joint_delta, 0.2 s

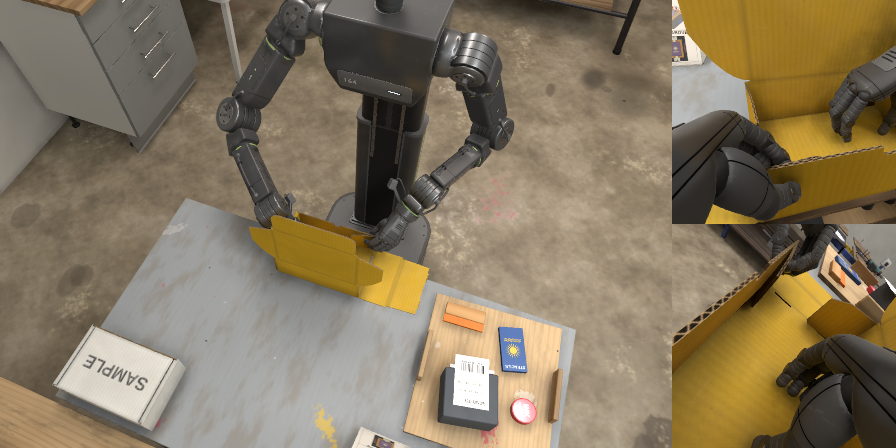R joints 35 29 -59 87 72 -58 -50, 450 -44 875, 1 0 -100, 4 100 0, 44, tips 12 11 104, 18 68 105, 3 68 105, -10 68 102, -23 70 92. L joints -22 20 -15 124 24 -45 40, 367 88 913, 7 -64 -77, -99 -12 0, 3, tips 12 -36 103, 17 -52 104, 3 -50 105, -10 -50 102, -24 -52 92. Torso joints 856. Base. Camera 1042 275 2109, -49 -20 -85, -37 93 -1

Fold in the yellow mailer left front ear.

R498496496488498500494497t499502500i500498500m500500501l500500500 L507505503496508499500501t500501500i500497500m500499500r499499500l500500500 B500500500
